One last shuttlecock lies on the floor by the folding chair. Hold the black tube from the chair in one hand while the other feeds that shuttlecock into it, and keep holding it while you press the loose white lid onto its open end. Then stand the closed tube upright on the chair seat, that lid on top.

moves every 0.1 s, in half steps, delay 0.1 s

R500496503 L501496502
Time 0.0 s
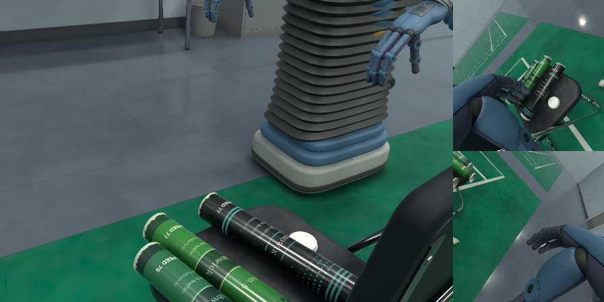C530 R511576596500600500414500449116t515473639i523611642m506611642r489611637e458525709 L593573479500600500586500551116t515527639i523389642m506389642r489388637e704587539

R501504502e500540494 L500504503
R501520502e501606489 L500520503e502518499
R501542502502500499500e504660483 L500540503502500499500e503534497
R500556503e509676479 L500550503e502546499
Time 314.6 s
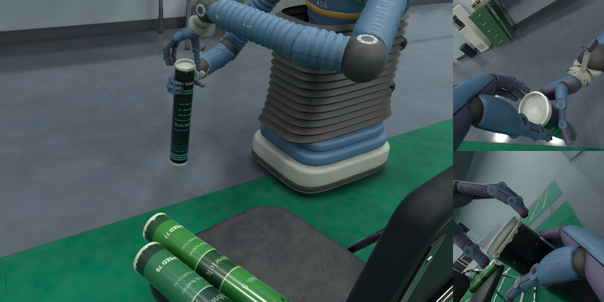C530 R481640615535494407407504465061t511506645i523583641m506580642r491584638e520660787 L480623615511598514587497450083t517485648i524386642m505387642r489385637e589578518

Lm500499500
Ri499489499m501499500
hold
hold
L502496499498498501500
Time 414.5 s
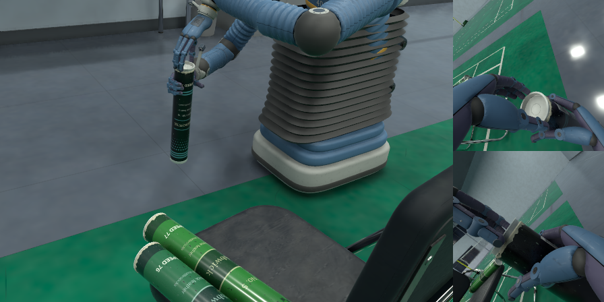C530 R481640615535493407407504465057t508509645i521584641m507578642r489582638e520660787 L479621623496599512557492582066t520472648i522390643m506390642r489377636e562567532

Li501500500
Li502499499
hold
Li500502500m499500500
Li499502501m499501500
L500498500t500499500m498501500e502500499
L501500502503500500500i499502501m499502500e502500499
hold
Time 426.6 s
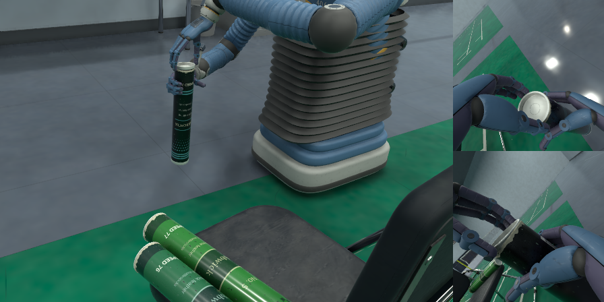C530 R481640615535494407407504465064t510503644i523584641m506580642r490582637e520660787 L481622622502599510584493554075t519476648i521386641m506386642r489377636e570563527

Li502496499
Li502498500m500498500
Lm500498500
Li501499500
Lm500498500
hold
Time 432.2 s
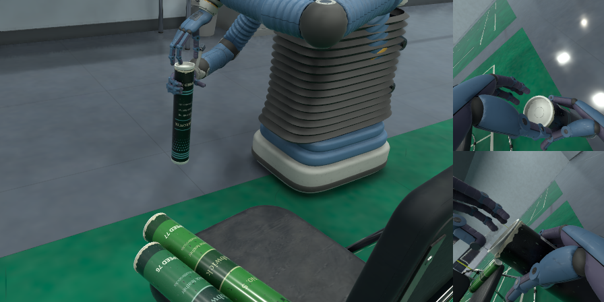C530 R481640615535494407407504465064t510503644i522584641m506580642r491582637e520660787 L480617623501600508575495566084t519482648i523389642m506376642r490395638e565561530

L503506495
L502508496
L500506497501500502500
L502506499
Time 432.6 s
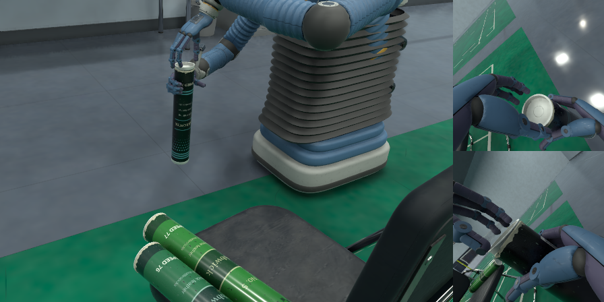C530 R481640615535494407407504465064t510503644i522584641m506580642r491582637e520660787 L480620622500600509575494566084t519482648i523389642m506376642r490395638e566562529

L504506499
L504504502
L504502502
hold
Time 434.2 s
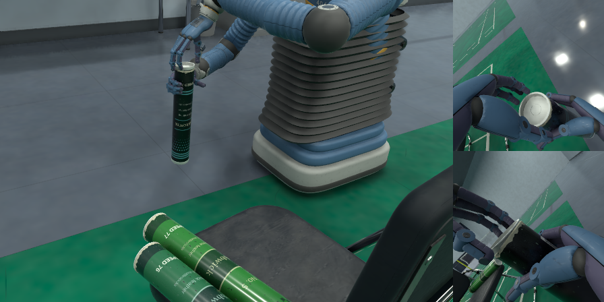C530 R481640615535494407407504465064t510503644i522584641m506580642r491582637e520660787 L480622622499600510575494566090t518488648i523389642m506376642r490395638e566563529

Lt500497501
Lt500497500
Lt500497500
hold
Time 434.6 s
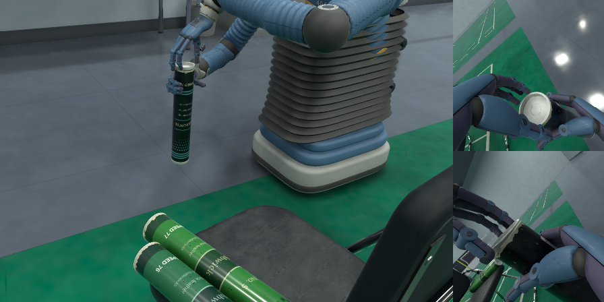C530 R481640615535494407407504465064t510503644i522584641m506580642r491582637e520660787 L480622622499600510575494566088t518486648i523389642m506376642r490395638e566563529

Lt501497500
Lt501497500
hold
Lt500497500
Lt500497500
hold
Lt500497500
Lt500498500
Lt500504500i500503500r500504500
Lt501497500
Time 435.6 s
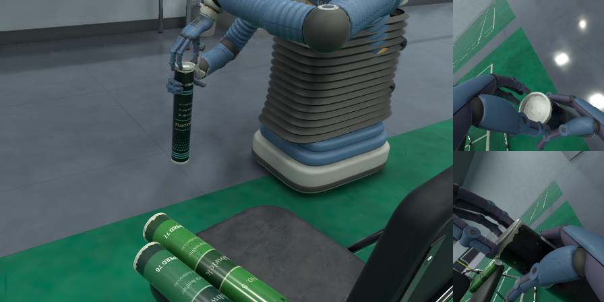C530 R481640615535494407407504465064t510503644i522584641m506580642r491582637e520660787 L480622622499600510575494566080t519477648i523389642m506376642r490396638e567563529

Lt500497500
Lt500497500i500501500
Rt502508502 Lt500497500i500502500
Li500503500
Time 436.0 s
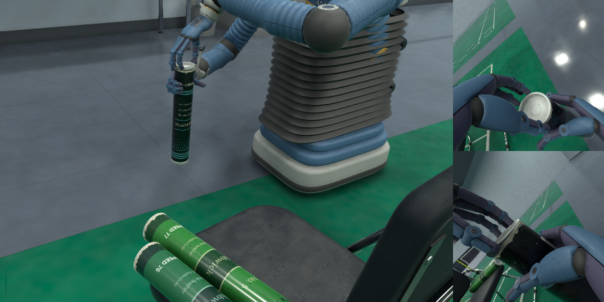C530 R481640615535494407407504465064t510503644i522584641m506580642r491582637e520660787 L480622622499600510575494566077t519476648i523392642m506376642r490399638e567563529

hold
Lt501497500
Li501502501
hold
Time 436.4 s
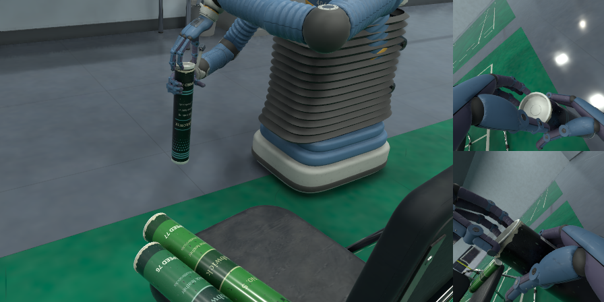C530 R481640615535494407407504465063t511504645i522584641m506580642r491582637e520660787 L480622622499600510575494566075t520474648i523392642m506376642r490399638e566563529

hold
Li499502501
Li498502501
hold
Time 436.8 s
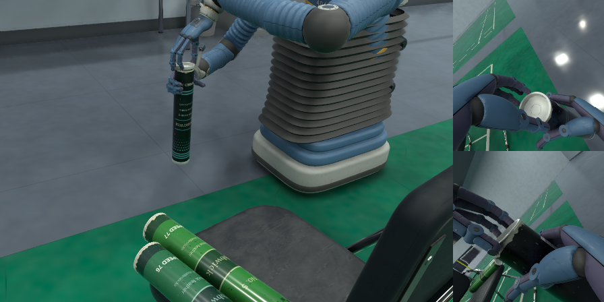C530 R481640615535494407407504465063t511504645i522584641m506580642r491582637e520660787 L480622622499600510575494566074t520473648i523392643m506376642r490399638e566563529

Rt500507501i500492500
hold
hold
L502496499501500502500
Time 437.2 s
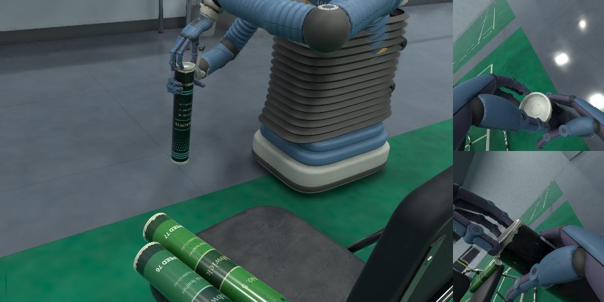C530 R481640615535494407407504465062t510505645i523584641m506580642r492582637e520660787 L480622622499600510575494566074t520473648i522392643m506376642r490399638e566563529

L503494497504500502500
L503494497505500503500
L503492497507500505500
L503492497507500505500
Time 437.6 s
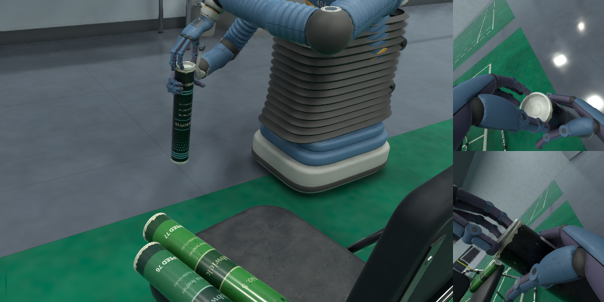C530 R481640615535494407407504465062t510505645i523584641m506580642r492582637e520660787 L480621622498599513575493565074t520473648i522392643m506376642r490399638e568564528

L503492497508500503500
L503494497508500503500
L503494497508500503500
L503494497507500505500e515506493
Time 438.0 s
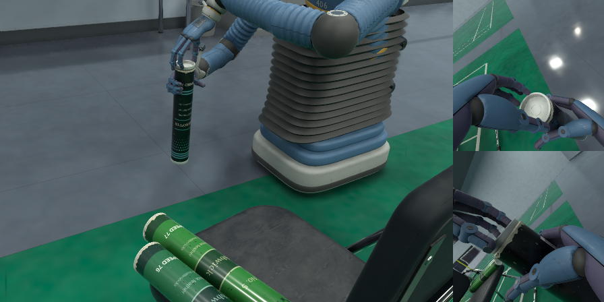C530 R481640615535494407407504465062t510505645i523584641m506580642r492582637e520660787 L481620622495598518576492565074t520473648i522392643m506376642r490399638e572566526

L502494499507500505500
L502494499508500503500
L503496497508500503500
hold
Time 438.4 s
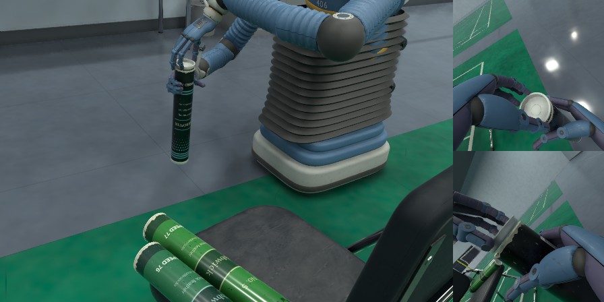C530 R481640615535494407407504465062t510505645i523584641m506580642r492582637e520660787 L481620622492597524576490564074t520473648i522392643m506376642r490399638e575567524

hold
hold
hold
L503498500501500502500
L503500500503500500500
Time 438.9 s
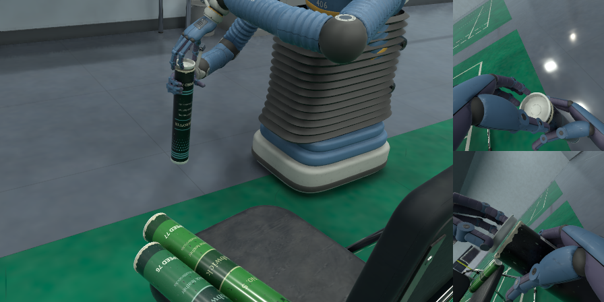C530 R481640615535494407407504465062t510505645i523584641m506580642r492582637e520660787 L481620622491596525576490564074t520473648i522392643m506376642r490399638e576568523

L502502499503500500500
L502502499503502500500
L502502499501504502500
L502500499501506502500
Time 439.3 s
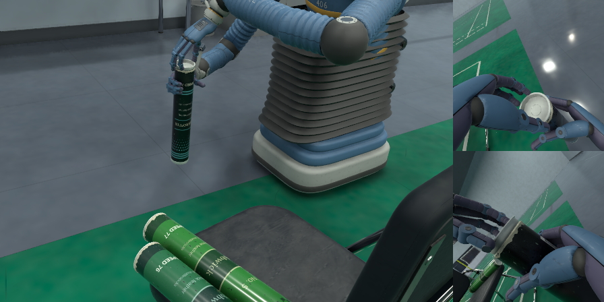C530 R481640615535494407407504465062t510505645i523584641m506580642r492582637e520660787 L481620622491596527576489564074t520473648i522392643m506376642r490399638e577569523

L502500499500508500500
L503502500500508500500
L503502500498506501500
L502502499498506501500
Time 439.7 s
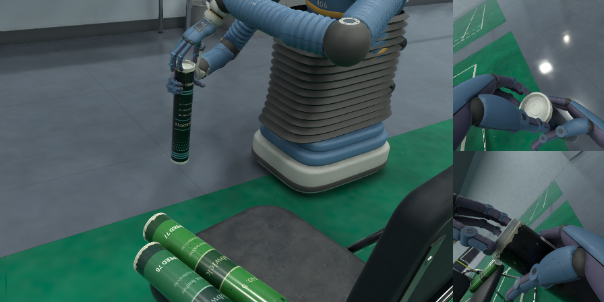C530 R481640615535494407407504465062t510505645i523584641m506580642r492582637e520660787 L481621621492596527580489559074t520473648i522392643m506376642r490399638e579569522

L500500500501506502500
L503500500501504502500
L503500500500502500500
hold
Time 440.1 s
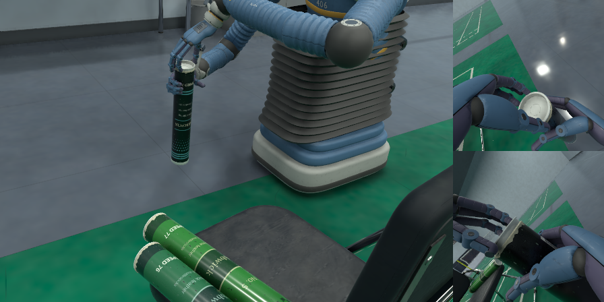C530 R481640615535494407407504465062t510505645i523584641m506580642r492582637e520660787 L481622621492596528582490556074t520474648i522392643m506376642r490399638e580570521

hold
hold
Lt497523499i502500499
Li503498498
Lt497523498i503497498
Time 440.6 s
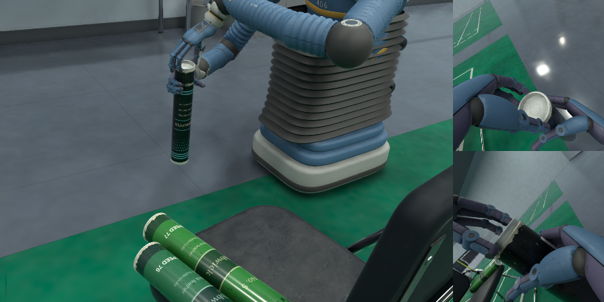C530 R481640615535493407407504465062t510505645i523584641m506580642r492582637e520660787 L481622621493596527582490556079t520478648i522392643m506376642r490399638e580570521

Lt499506499i501499499
Lt500498500i499501501
Lt500497500i498502501
Lt500497500
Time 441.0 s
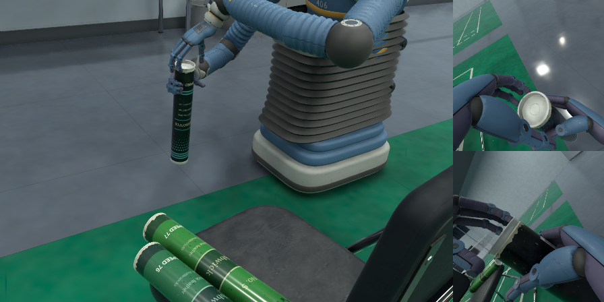C530 R481640615535494407407504465062t510505645i523584641m506580642r492582637e520660787 L481622621493596527582490556097t517496647i524391641m506376642r490399638e580570521

Lt500497501
hold
hold
Lt500501499i500495499r500492499
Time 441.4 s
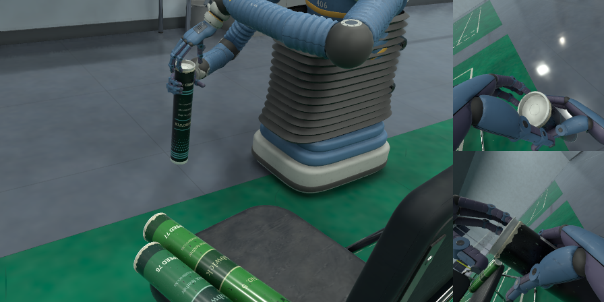C530 R481640615535494407407504465062t510505645i523584641m506580642r492582637e520660787 L481622621493596527582490556093t517492648i523391642m506376642r490399638e580570521

Lt500499500
Lt500497500i500495499r500493499
Lt500497501i500497500r500496500
Lt500497501i500497500
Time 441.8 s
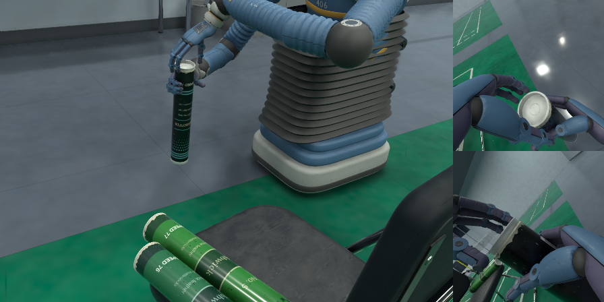C530 R481640615535494407407504465062t510505645i523584641m506580642r492582637e520660787 L481622621493596527582490556094t518490648i523386641m506376642r489391637e580570521

Lt501497500
Lt500499500
Lt500499500
Lt500498500
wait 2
L502492499t501498501
L502488499
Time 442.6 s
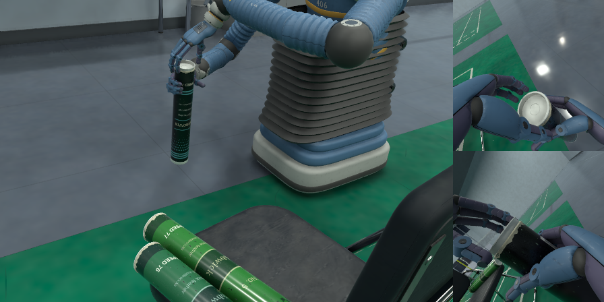C530 R481640615535494407407504465062t510505645i523584641m506580642r492582637e520660787 L481622621493596527582490556091t518486648i523383641m506376642r489389637e580570521

L502482499e499488498
L502476499t500501500
L502474499t499502500
L503474497
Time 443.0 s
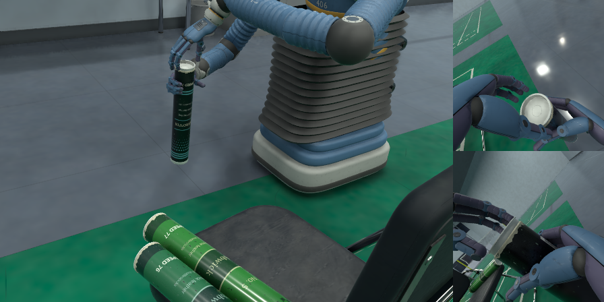C530 R481640615535494407407504465062t510505645i523584641m506580642r492582637e520660787 L481619621493596527582490556089t519484648i523383641m506376642r489389637e580567521

L503478497t500502500
L502484499t500502500
Lt500502500
Lt500502500
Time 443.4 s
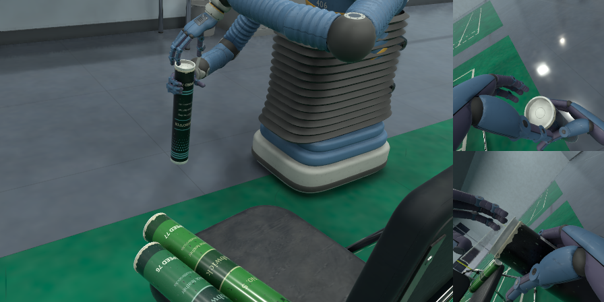C530 R481640615535494407407504465062t510505645i523584641m506580642r492582637e520660787 L481616620493596527582490556092t518487648i523383641m506376642r489389637e580566521

L501496502t500503500
Lt499504499
Rt501510501i499490499m500499500r500498500 Lt498513498i500508501m500515500r500503500
Rt502523502i499483498m500495499r500497500 L503492500498504501500t497522494i500511502m500518501r500506500
Rt502529501i499480496m500494498r500496500 L503486500498508504500i500512501m500518500r500509500
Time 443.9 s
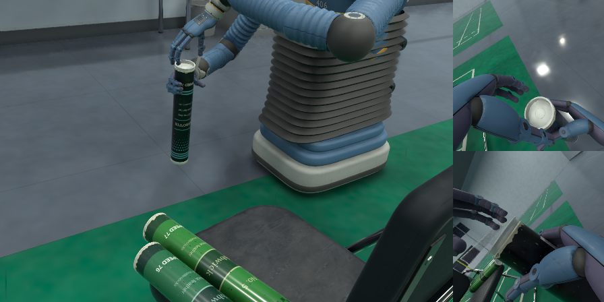C530 R481640615535494407407504465062t510505645i523584641m506580642r492582637e520660787 L481615621493596527582490556096t517494647i523385641m506380642r489390637e580566521

Rr500495500 L504480499495512507500i500511501m500512500r500510500
Rt502523500i498480497m500495499r500494499 L507480499495516510500i500510500m500511500r500506500
L510486499493520511500t500498500i500502500m501500500r500503500
L513494500493522511500t500485502i499506501m500502500r500503500e524498488
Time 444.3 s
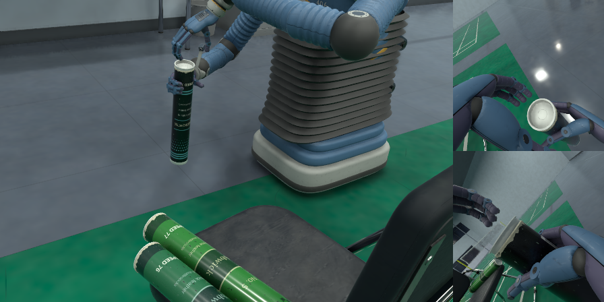C530 R481640615535494407407504465056t510509646i523583641m506578641r492582637e520660787 L482612620491596525587495549096t515512642i523401643m506401642r490401637e582564520

L514500501493524511500t500501499i500502500m500503500e526500488
L517502501493524511500t500498501i500504500m500503500e529506488
L517504501493522514500t500487500i500511499m500507499e529510488
L518506500495522512500t500504499i500500499m500501500
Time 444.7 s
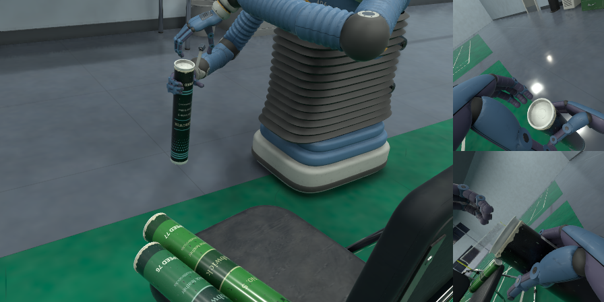C530 R481640615535494407407504465056t510509646i522583641m506577641r491582637e520660787 L484612620487597522594505533088t515508642i523406643m506404642r490404637e588563517

L517506501493524511500i500496500
L516502500493522511500
L516508500493522511500i500498500
L513514500493522511500t500499499
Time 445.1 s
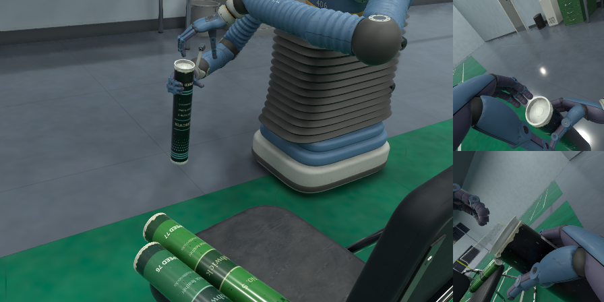C530 R481640615535494407407504465056t510509646i522583641m506577641r491582637e520660787 L487614620482597519598515517093t515514642i523405642m506406642r490404637e594565514

L507516496493520511500
L505516496495518510500e525510492
L503514495497514508500t500501498e519506494
L503508497498510504500
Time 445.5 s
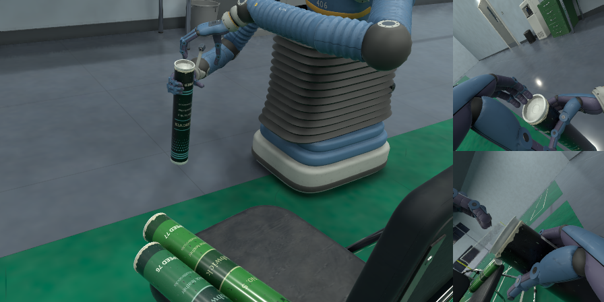C530 R481640615535494407407504465056t510509646i522583641m506577641r491582637e520660787 L489618620478596518597523501091t515512642i523405642m506406642r490404637e600567513

L502504499500504503500
hold
L501498502500500500500
hold
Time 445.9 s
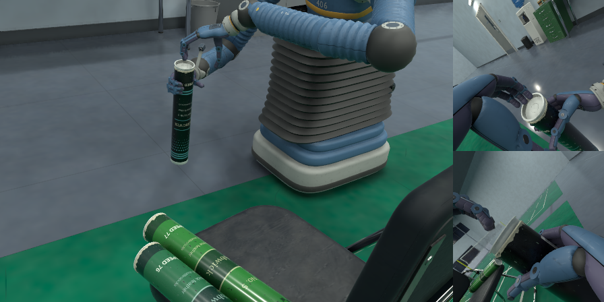C530 R481640615535494407407504465056t510509646i522583641m506577641r491582637e520660787 L489619619476595518597525496091t515512641i523405642m506406642r490404637e602568512

L500496500
L496492501500500497500
L489488502502498493500
L480484501504496486500
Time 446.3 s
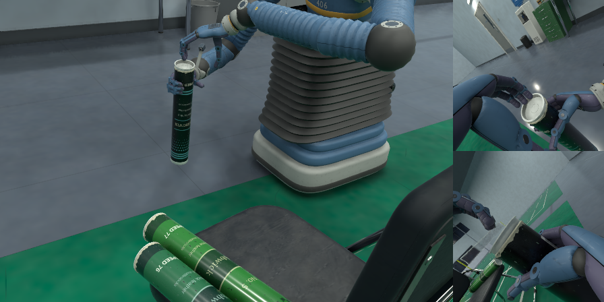C530 R481640615535494407407504465056t510509646i522583641m506577641r491582637e520660787 L488619619478596518597523496091t515512641i523405642m506406642r490404637e601567512

Rt501523500m501496499 L473482502506496482500
L470484502506496479500
L471490503506496479500
L476494502504498483500e466480513
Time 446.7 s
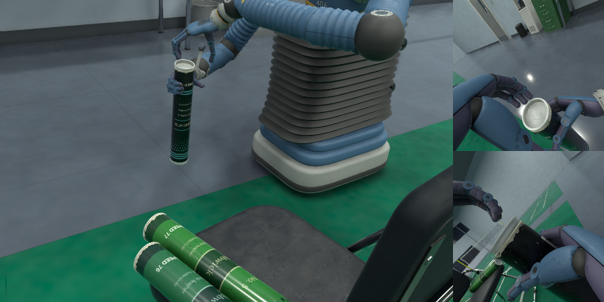C530 R481640615535494407407504465058t509508645i522583641m507577641r491582637e520660787 L483617619490597522600510500092t515512641i523405642m506405642r490404637e594562514

L484496503502498490500
hold
L500498500
L500498500500500500500
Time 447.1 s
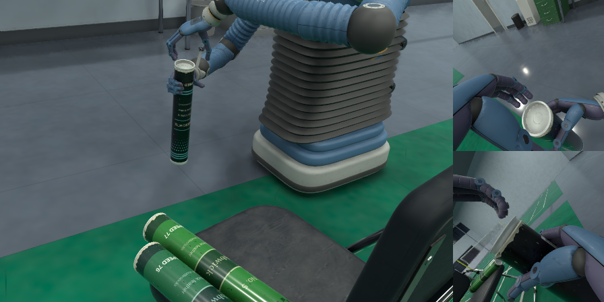C530 R481640615535494407407504465058t509508645i522583641m507577641r491582637e520660787 L480617620496597523600503502091t515512641i523405642m506405642r490404637e589559516

hold
Lt500504501i500509500m500508500r500508500
Rt503525501m500497499r499495500 Lt499508499i500514500m500512500r500513500
Lt499508499i500514500m502507504r500513500
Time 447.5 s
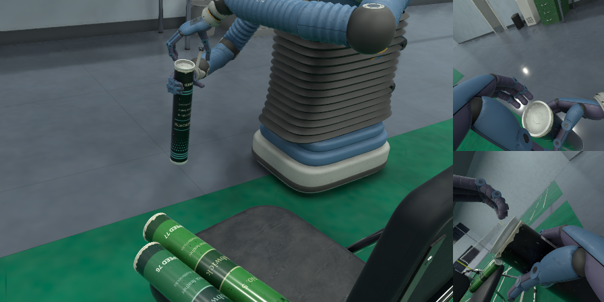C530 R481640615535494407407504465058t509508645i522583641m507577641r491582637e520660787 L480617620497597523600503501089t515515642i523411642m506410642r490409637e589559516

Lt499507498m501514498r500509500
Lt499505499m500515497
Lt499505498m499515496
Lm499512497
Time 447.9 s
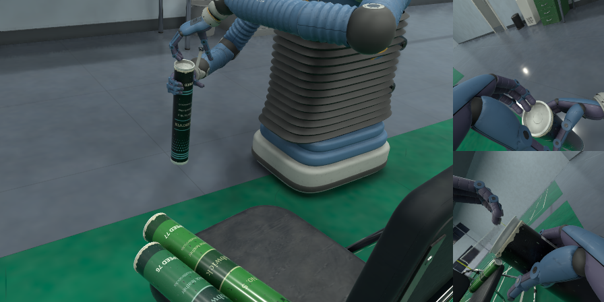C530 R481640615535494407407504465057t509508645i522583641m506577641r491582637e520660787 L480617620497597523600503501084t513524640i523421642m507428641r490420637e589559516

Lm499511497
Lm500511497
Lm500510498
Lm500510498
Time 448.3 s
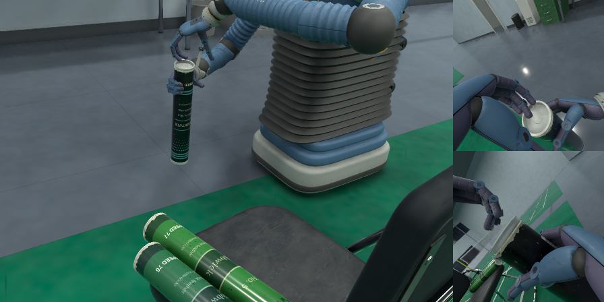C530 R481640615535494407407504465057t509508645i522583641m506577641r491582637e520660787 L480617620497597523600503501080t513527639i523421642m506443637r490420637e589559516

Lm499510497
Lm499510496
Lm500510496
Lm500509496
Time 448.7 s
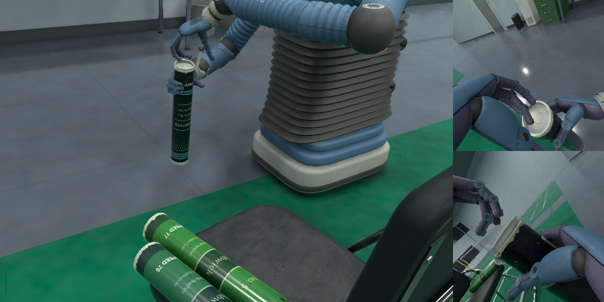C530 R481640615535494407407504465057t509508645i522583641m506577641r491582637e520660787 L480617620497597523600503501073t513527639i523421642m505456633r490420637e589559516

hold
hold
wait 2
Lm500493506
hold
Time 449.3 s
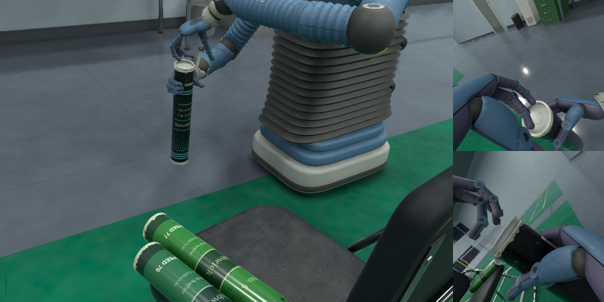C530 R481640615535494407407504465057t509508645i522583641m506577641r491582637e520660787 L480617620497597523600503501070t513527639i523421642m505463630r490420637e589559516

Lm500494506
Lm500496504
Lm501498503
hold
hold
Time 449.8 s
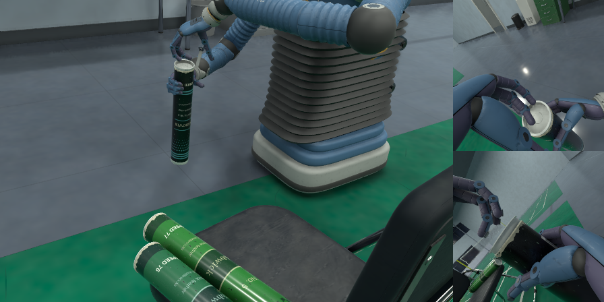C530 R481640615535494407407504465057t509508645i522583641m506577641r491582637e520660787 L480617620497597523600503501074t513527639i523421642m506454639r490420637e589559516

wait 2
L503498500
L503502500503500500500
L503506500504500499500
L504508499504502499500
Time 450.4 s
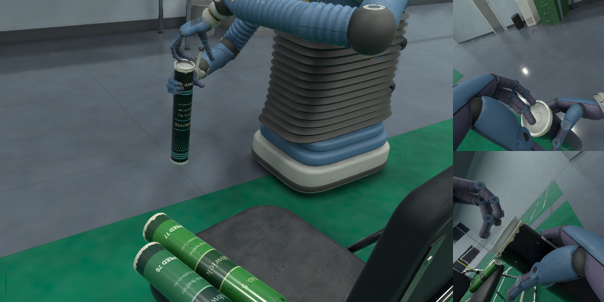C530 R481640615535494407407504465057t509508645i522583641m506577641r491582637e520660787 L481618620497597525600503502074t513527639i523421642m506454639r490420637e589559516

L504506499504502499500
L503502500504500499500
L503500500
hold
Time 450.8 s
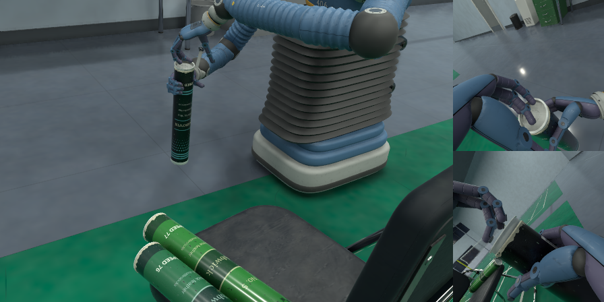C530 R481640615535494407407504465057t509508645i522583641m506577641r491582637e520660787 L481619620498596528600502501074t513527639i523421642m506454639r490420637e591561515

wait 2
L501498502
L501500502498500501500
L501504502
L500506503496500501500
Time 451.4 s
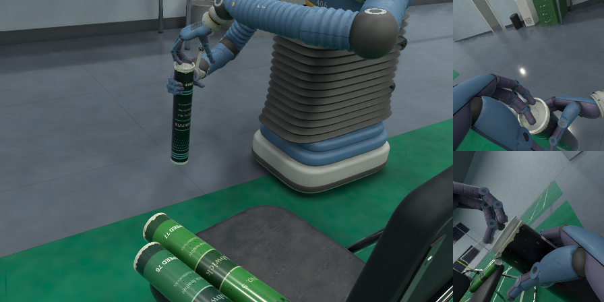C530 R481640615535494407407504465057t509508645i522583641m506577641r491582637e520660787 L481620620497596527600502501074t513527639i523421642m506454639r490420637e591561515

L500508503
Rt502524501i498480498r500494499 L501506504497500503500
L503504503
L501502502498500501500
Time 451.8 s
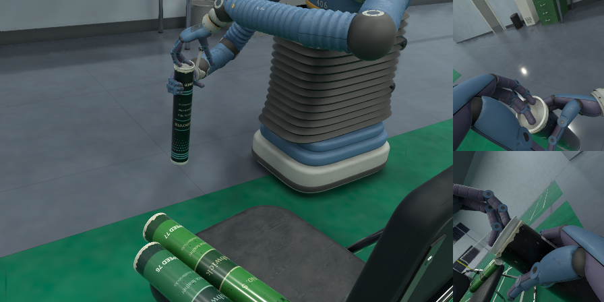C530 R481640615535494407407504465057t509508645i522583641m506577641r491582637e520660787 L481622620497597525600503501074t513527639i523421642m506454639r490420637e590563516

hold
hold
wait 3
L501498502
L501500502
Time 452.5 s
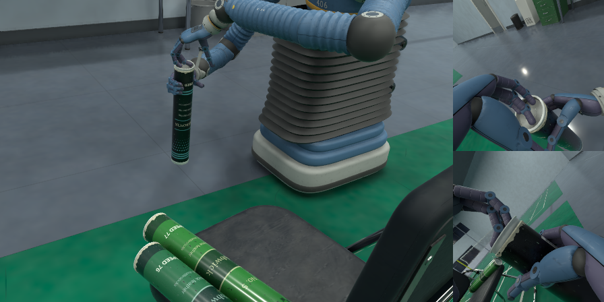C530 R481640615535494407407504465057t510509646i522584641m506577641r491582637e520660787 L481623620496597524600504501074t513527639i523421642m506454639r490420637e590563516

hold
L500500500
L500500500
L503502500
